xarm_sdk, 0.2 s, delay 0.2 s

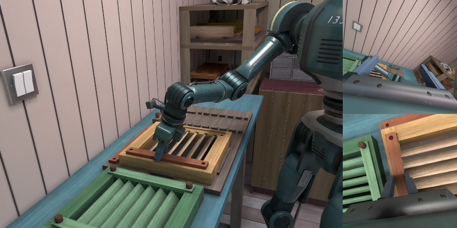R 591 -37 83, 27 -21 -94, -59 -81 1, 28. L 283 100 574, 60 -78 -18, -71 -62 35, 110. Base. Camera 712 721 529, -19 -90 -38, -97 22 -4
right.set_servo_cartesian([590.7, -37.3, 83.0, 179.6, -20.1, -36.0])
right.set_gripper_position(214)
left.set_servo_cartesian([283.0, 100.3, 574.3, 117.6, -66.8, 11.6])
left.set_gripper_position(850)
base.move(0.0, 0.0, 0.0)

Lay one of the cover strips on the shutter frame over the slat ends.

right.set_servo_cartesian([591.2, -43.6, 78.0, 179.4, -20.5, -35.9])
right.set_gripper_position(167)
left.set_servo_cartesian([283.7, 100.7, 574.2, 117.5, -66.8, 11.6])
base.move(0.0, 0.1, 0.0)
